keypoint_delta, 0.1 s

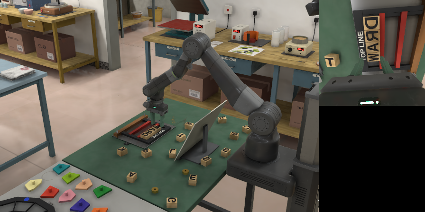R -32 966 1788, 0 100 0, -82 0 57, 49. Base. Camera 1024, -1 43 90, 100 2 0

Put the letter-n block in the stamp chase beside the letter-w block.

R539487499511499505492499493 B500500500
